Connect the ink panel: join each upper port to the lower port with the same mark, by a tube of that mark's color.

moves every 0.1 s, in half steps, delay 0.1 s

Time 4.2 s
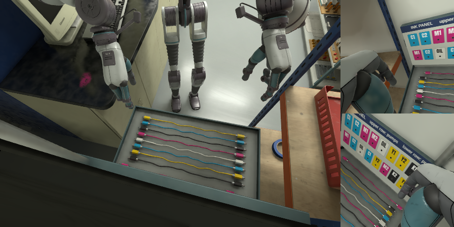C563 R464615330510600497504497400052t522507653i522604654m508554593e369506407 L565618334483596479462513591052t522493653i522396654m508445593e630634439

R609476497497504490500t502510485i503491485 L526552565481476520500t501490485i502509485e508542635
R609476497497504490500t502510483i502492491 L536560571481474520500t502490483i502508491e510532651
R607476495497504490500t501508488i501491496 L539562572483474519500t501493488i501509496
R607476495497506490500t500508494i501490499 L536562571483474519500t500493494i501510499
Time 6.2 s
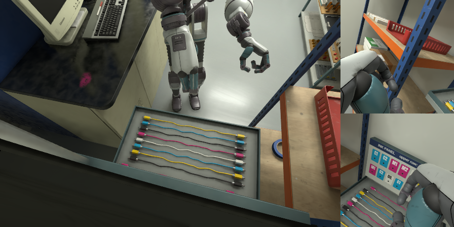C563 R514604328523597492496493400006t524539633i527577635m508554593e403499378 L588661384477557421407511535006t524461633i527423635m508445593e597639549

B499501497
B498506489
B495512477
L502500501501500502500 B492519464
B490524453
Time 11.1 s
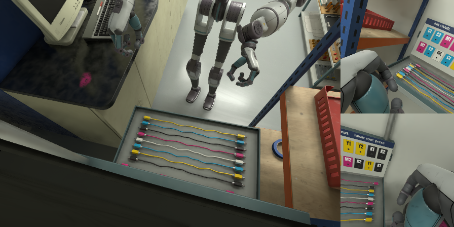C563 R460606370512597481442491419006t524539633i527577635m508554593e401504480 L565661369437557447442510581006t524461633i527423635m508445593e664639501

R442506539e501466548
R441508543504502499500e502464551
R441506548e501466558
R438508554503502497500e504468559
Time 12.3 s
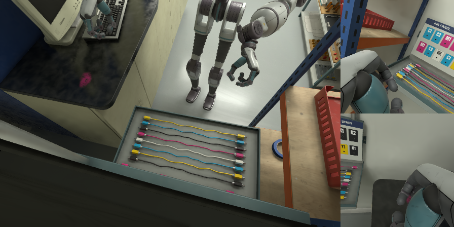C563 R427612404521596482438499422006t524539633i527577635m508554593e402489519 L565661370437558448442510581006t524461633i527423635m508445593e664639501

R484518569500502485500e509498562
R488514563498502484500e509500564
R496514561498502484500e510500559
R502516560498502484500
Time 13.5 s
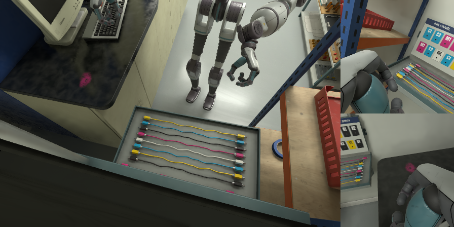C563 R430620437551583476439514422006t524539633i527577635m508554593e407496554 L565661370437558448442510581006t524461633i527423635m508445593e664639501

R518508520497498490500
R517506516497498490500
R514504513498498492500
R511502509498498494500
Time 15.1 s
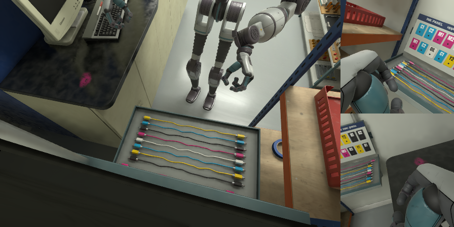C563 R441626434557575466438512422006t524539633i527577635m508554593e403520565 L556662362435558452447511584006t524461633i527423635m508445593e661645488

R554542417481516507500 L415512432501518496500e469528380
R554540419482516509500e499690467 L415510432501518496500e466522383
R556540418480514510500e510682454 L414508430501518498500e461514382
R557542414482514509500e524682444 L412510431503518497500e456510386
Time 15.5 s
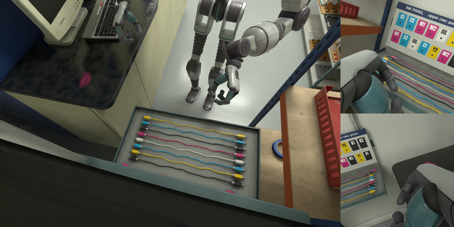C563 R452635417549573452430500428006t524539633i527577635m508554593e401559562 L538665348431561460458512590006t524461633i527423635m508445593e654652464

R554544419486514508500e536672442 L410508429503518495500e452504385
R546538427488512510500 L410508429501520496500e450498387
R532528443500508515500 L410508429501520496500e449494390
R517516462513504517500 L410508429501518498500e444488393
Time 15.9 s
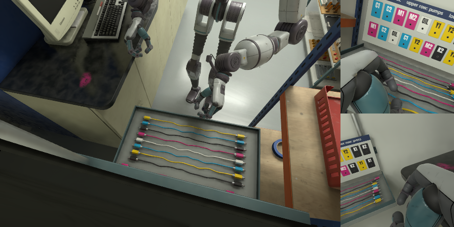C563 R462642400540570441425488435006t524539633i527577635m508554593e407593550 L519667334429563470471512595006t524461633i527423635m508445593e644653440

R503502474522500519500 L409506427501518498500e440482396
R495498483528498519500 L409508427501518496500e439478399
R492500488534498520500 L410514429501518496500e435474402
R492496488535496521500 L408514430501518496500
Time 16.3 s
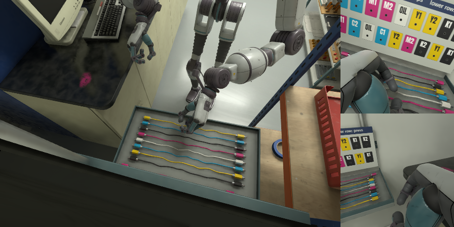C563 R464645394529582450426487434006t524539633i527577635m508554593e407601538 L500669319427565480483512598006t524461633i527423635m508445593e631650419

R492494486535496521500 L410510429501518498500
R494498487535496521500 L410514429503518497500
R492498488535498521500 L410518431503518495500e425448409
R492496486535498521500 L410516431501520496500
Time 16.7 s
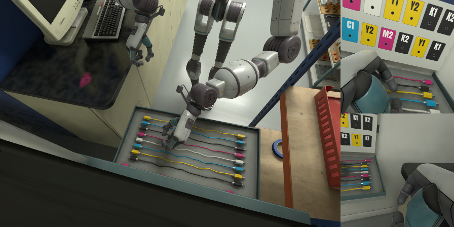C563 R462645393517595473429492430006t524539633i527577635m508554593e406603522 L481672305427567490496511599006t524461633i527423635m508445593e616643400

R494498485533498520500 L424518434501518496500
R494500487530498519500e505502422 L440520442501518496500
R497500490523498514500e504498439 L464516458501514498500
R498496492515498510500 L484510473499510498500
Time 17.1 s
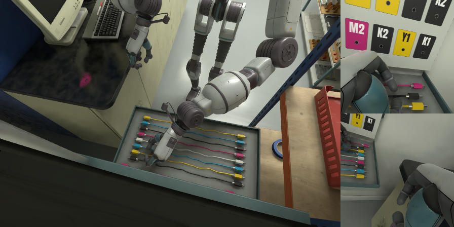C563 R460645391503600496431499428006t524539633i527577635m508554593e407605506 L465676292428570500510510599006t524461633i527423635m508445593e601630383

L497508488
R500498500502500501500
L500498500
hold
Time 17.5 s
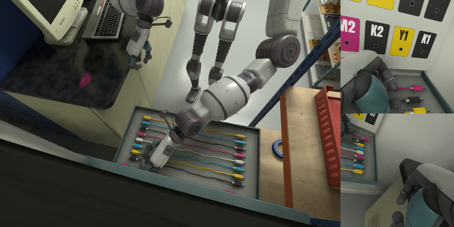C563 R459645390498600503432501427006t524539633i527577635m508554593e408604500 L463678288429570503515510598006t524461633i527423635m508445593e598625378

hold
hold
L489510499500498500500
L480520495500494500500
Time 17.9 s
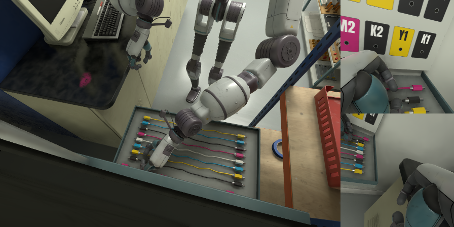C563 R459645390498600503431501427006t524539633i527577635m508554593e408604500 L463678288429570503515510598006t524461633i527423635m508445593e598625378

L474530495500494500500
L475534492500494500500
L484530496
L494522500
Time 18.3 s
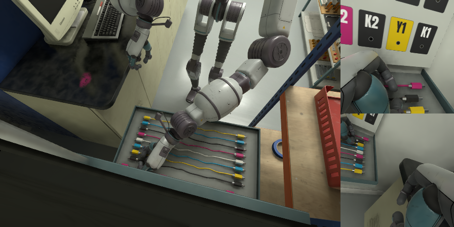C563 R459645390498600503431501427006t524539633i527577635m508554593e408604500 L458683287429570501511510599006t524461633i527423635m508445593e590627380

L500514500498498501500
hold
L500510500t498501501
Lt497502501
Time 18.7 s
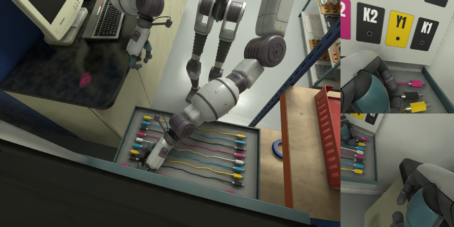C563 R459645391498600503431501427006t524539633i527577635m508554593e408604500 L458685287429570500510510599005t526460632i527423635m508445593e588627382

Lt497500501i500501500
Lt498496501i500505500
hold
Li500505500
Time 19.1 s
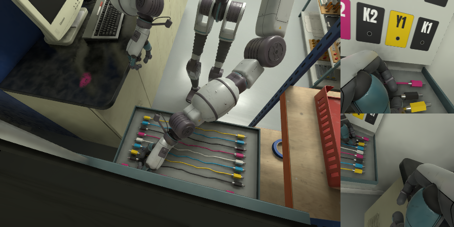C563 R459645391498600503431501427006t524539633i527577635m508554593e408605500 L458685287429570500510510599004t526459632i527425635m508445593e588627381

Lt498497500i501505500
Li501505500
Lt498497500i501505500
Lt497497501i500505500
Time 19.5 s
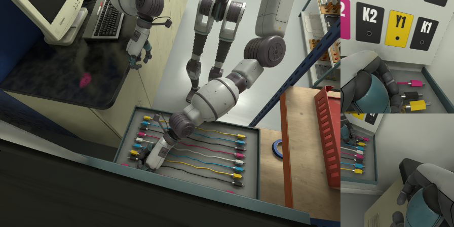C563 R459645391498600502431501427006t524539633i527577635m508554593e408605500 L458685287429570500510510599000t527455633i528431635m508445593e588628382

Lt497497501i500505500
Lt498497501i501504499
Lt498497498i501504497m500500499
Lt500486492i503514490m500500497
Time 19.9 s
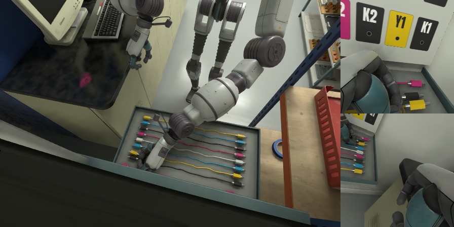C563 R459645391498600502431501427006t524539633i527577635m508554593e408604500 L458685287429570500510510599000t527453634i528435636m508445593e588628382

Lt501477486i505522483m500501496
Lt502474484i506525481m500500496
L502500499m500500496
L502488499m500500496
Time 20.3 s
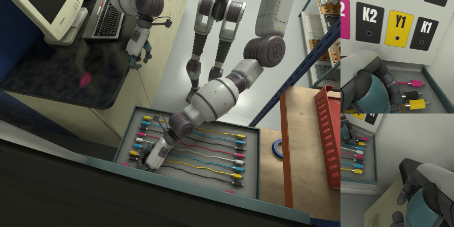C563 R459645391498600502431501427006t524539633i527577635m508554593e408604500 L458685287429570500510510599000t527452633i528435636m509446589e587628382

L501474498m500500496
L501466498t502474483i506525480m500500496e515490487
L500472500m500500496
Lm500500496
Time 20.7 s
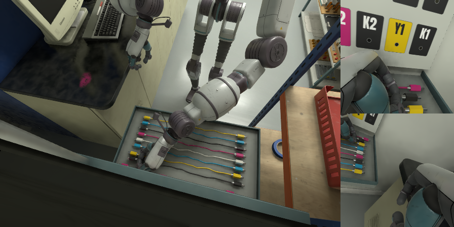C563 R459645390498600502431501427006t524539633i527577635m508554593e408604500 L458680286429570500510510599000t527452633i528435636m509445584e590627381

hold
L500502500m500499498
Lm500499498
L501500504502498501500
